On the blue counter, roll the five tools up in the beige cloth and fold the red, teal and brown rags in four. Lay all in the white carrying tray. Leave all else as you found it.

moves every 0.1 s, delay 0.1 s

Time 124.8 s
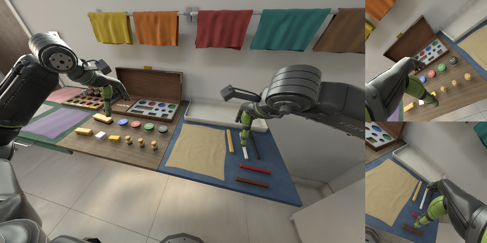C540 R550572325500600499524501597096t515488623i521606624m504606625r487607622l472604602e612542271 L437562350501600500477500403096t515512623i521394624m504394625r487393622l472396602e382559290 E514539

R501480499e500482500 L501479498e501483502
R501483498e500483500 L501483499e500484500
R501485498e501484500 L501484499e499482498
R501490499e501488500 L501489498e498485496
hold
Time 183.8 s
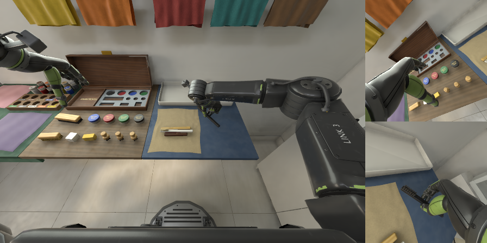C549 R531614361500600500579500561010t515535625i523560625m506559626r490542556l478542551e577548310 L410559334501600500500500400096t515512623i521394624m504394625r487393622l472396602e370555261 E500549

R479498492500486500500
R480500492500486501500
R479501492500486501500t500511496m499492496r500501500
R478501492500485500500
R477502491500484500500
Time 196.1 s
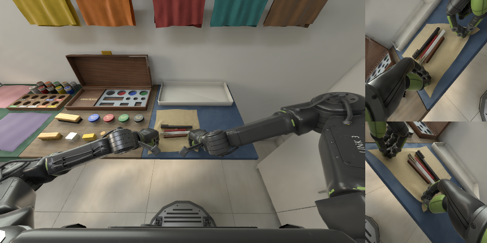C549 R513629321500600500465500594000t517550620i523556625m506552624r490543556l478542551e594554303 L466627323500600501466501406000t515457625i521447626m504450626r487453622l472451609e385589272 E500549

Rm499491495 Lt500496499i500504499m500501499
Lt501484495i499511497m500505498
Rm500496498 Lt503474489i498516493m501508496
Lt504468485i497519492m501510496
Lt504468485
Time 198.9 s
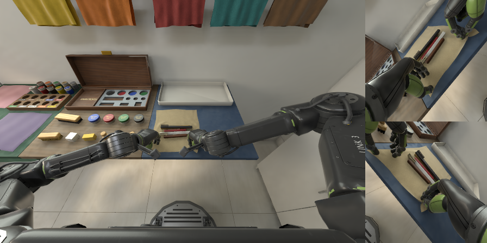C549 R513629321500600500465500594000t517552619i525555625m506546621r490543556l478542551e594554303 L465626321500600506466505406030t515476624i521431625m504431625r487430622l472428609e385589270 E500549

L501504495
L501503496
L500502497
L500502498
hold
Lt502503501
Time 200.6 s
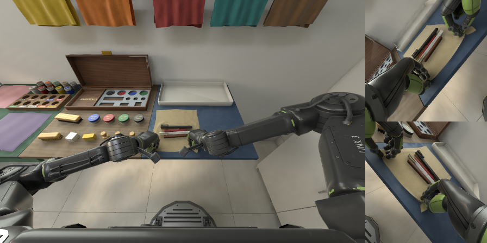C549 R513629321500600500465500594000t517552619i525555625m506546621r490543556l478542551e594554303 L466628320500600506466505406004t516459621i521442623m504438624r487440622l472438609e384590269 E500549

Lt501491497m500504499r500502500l500502500
hold
Lt501493498i500506499m500502500r500502500l500502500
Lt501493497i500506498m500502500r500502500
Li500507498m500503500r500502500l500502500
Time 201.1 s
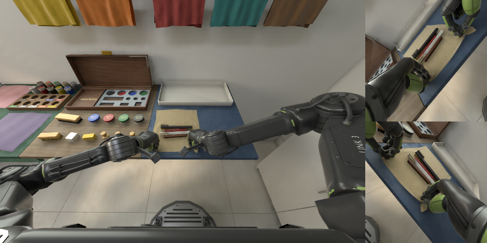C549 R513629321500600500465500594000t517552619i525555625m506546621r490543556l478542551e594554303 L466628320500600506466506406000t516452619i521444624m504443623r487443622l472441609e384590269 E500549

Lt501493498r500502500l500502500
hold
Li499508497m500503499r500502500l500502500
Lt502492497i499509497
Lm500504499r500502499l500502500
hold
Lr500501500
Lt502491496
Li499510496r500501500
hold
R500498500 L500499500499500500500
R501496501499500500500 L500496501497500500500
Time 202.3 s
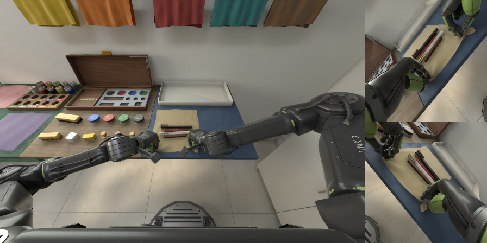C549 R513629321500600500465500594000t517552619i525555625m506546621r490543556l478542551e594554303 L466628320500600506466506406000t515451620i521444625m504445624r487448622l472446609e384590269 E500549

R501493501497500500500i496487494 L500493502497500501500
R501491501497500500500 L501491502497500501500i499509497
R501491502497500500500 L501491503496500500500m501503499l500501500
R500492503496500500500t501513493 L500491504495500500500
R500492504495500500500 L500491505494500500500i500510496
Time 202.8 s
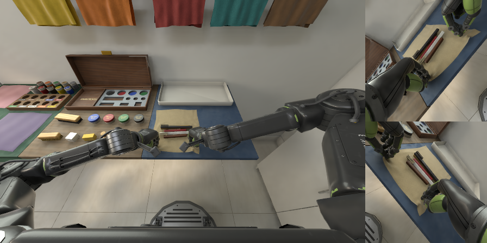C549 R513626322500600495466504594000t517552619i523556625m506546620r490543556l478542551e595551302 L466625321500600500466499406000t514450620i521444625m504446624r487448621l472446609e385588272 E500549

R500491505494500500500 L501490506493500500500
R501491507493500500500 L501490507492500500500e505491514
R501491508493500500500t500507497i498490496m500500501r500501498l500501499 L500491508491500500500
R500492506494500500500t499498501i499495499m500504503l500501498 L500493508492500500500
R500493505496500500500t498490503i500499500m500507504r500501498 L501494506494500500500
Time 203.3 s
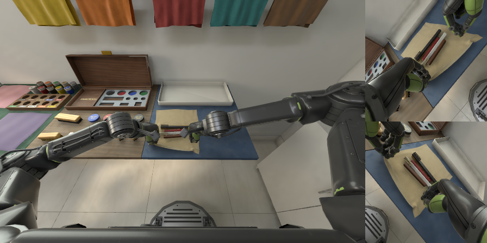C549 R513622325500599483466515593000t517552619i523556625m506546621r490543556l478542550e595546302 L465620324500599485466486407000t515450620i522445625m505446624r487448621l472447609e388585278 E500549

R500496502498500500500i500499500r500500501l501499501 L500496502
Rr500499503l501498503
Rr500498504l501498504 L500498499500500500500
Rt497491503i500496500m500502503r500497510l501498509
Ri500495500r500498509 L501499499
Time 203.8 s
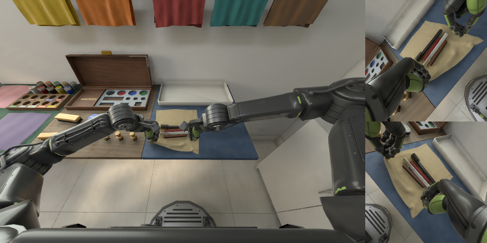C549 R513620326500598480466519592000t517546621i524556626m505550623r490542557l478541552e594544302 L465618325500598480466481408000t515450620i522445625m505446624r487448621l472447609e389584281 E500549

Rl500499505
Rt500499501
Rt500501501
Ri500499500
Rt500492500i500511500m501511500
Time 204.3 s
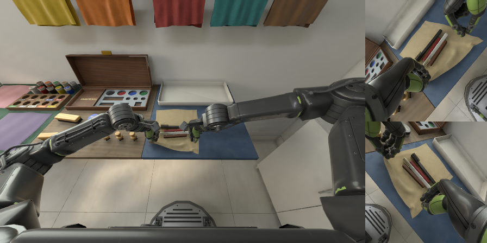C549 R513620326500598480466519592000t514540624i524551626m505551626r490540566l478539559e594544302 L466618325500598480466481408000t515450620i522445625m505446624r487448621l472447609e389584281 E500549

R500498497503498500500t500484500i501518500m501517500
R499498495506495500500t501486500i500516499m501516499
R498498494509494501500
R497498493510493501500m500503500
R497498493510493501500
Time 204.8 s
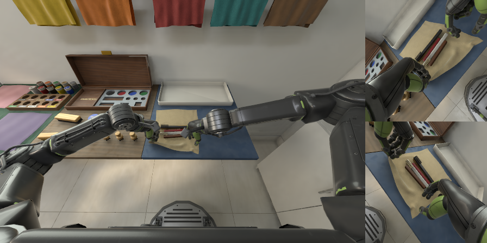C549 R512620325500599490459510591029t515525624i524569625m506569625r490540566l478539559e595545302 L466619325500598480466481408000t515450620i522445625m505446624r487448621l472447609e389584281 E500549

R498498494509493500500
R498499495508495500500
R499499496506496501500
hold
hold
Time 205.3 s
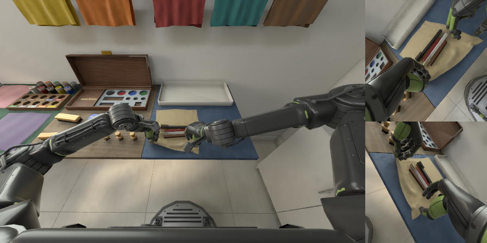C549 R511619323500600504450497587030t515524624i524569625m506569625r490540566l478539559e597547301 L466619325500598480466481408000t515450620i522445625m505446624r487448621l472447609e389584281 E500549

hold
Ri500501500
Rt500494501i500508502m500504501r500499502
Rt500482502i499520503m500514502r500497515l501498508
Rt500472501i498526501m499525502r498515543l500504531
Rt500472498i497524497m498529499r497553552l496531547
Rt500481497i498517496m498521498r497567535l491562534
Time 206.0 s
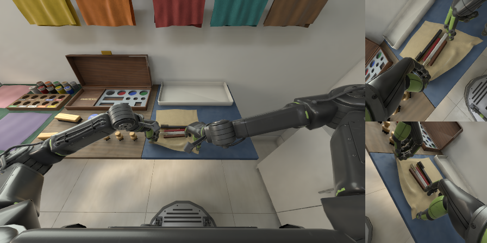C549 R511619323500600504450497587074t515502626i523593628m506589628r489544599l480538582e597547301 L466619325500598480466481408000t515450620i522445625m505446624r487448621l472447609e389584281 E500549

Rm499513498r500543512l492555512
Rt500496499m499505499r500518499l498529496
Rr500508498l501511495
Rt500508501i500488501m500492500r500496498l502492503
Rt500512501i500484501m500488500r500490499
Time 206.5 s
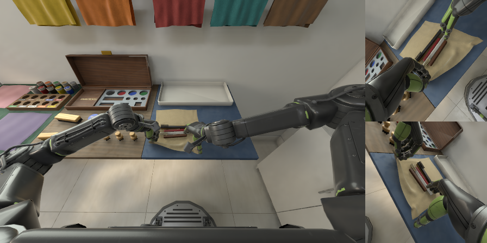C549 R511619323500600504450497587096t515488623i521605624m504606625r487604622l472600605e597547301 L466619325500598480466481408000t515450620i522445625m505446624r487448621l472447609e389584281 E500549

Rt500514501i500486501m500488500r500488500l500489504
Rt500512500i500488500m500488500r500487500l500488501
Rt500512500i500488500m500488500r500487500
Rt500512500i500489500m500488500r500488500l500494499
Rt500511500i500495500m500488500r500495500l500500499
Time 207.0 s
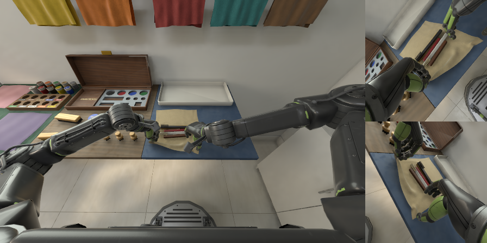C549 R511619323500600504450497587059t515509624i521581625m504585625r487583621l473579610e597547301 L466619325500598480466481408000t515450620i522445625m505446624r487448621l472447609e389584281 E500549

Rt500503500i500496500m500495500r500495500l500499499
Rt500503500m500496500
Rt500501500m500499500r500497500
Rt500509499i500495499m500497499
Rt500501500i500499500m500499500
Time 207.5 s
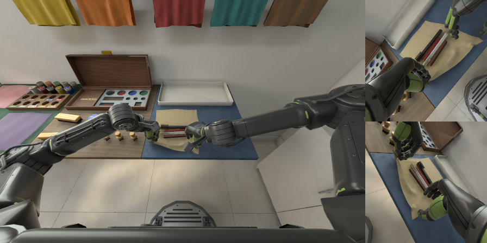C549 R511619323500600504450497587044t515517625i521575626m504576625r488576622l473578609e597547301 L466619325500598480466481408000t515450620i522445625m505446624r487448621l472447609e389584281 E500549

Rt500499500i500501500
R500500499t500498500
Rt500499500
R500500499
R500500499
hold
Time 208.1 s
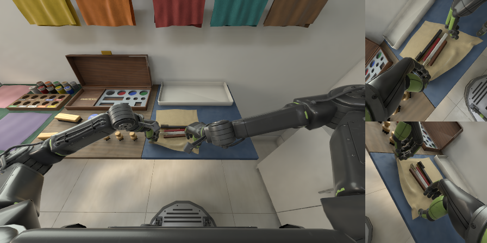C549 R511620323500600504450497587042t515518624i521575625m504575625r488576622l473578609e597547301 L466619325500598480466481408000t515450620i522445625m505446624r487448621l472447609e389584281 E500549

R501500499
hold
R500500499
R500501499
hold
R500500499
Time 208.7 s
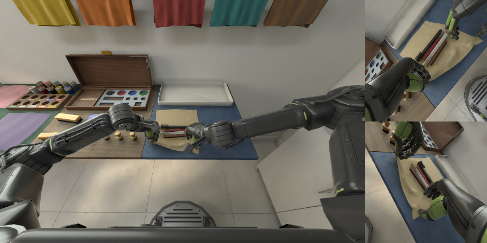C549 R511621323500600504450497586042t515518624i521575625m504575625r488576622l473578609e597548301 L466619325500598480466481408000t515450620i522445625m505446624r487448621l472447609e389584281 E500549

R500500499
R500501499
R501501500
R501501499
R501502499
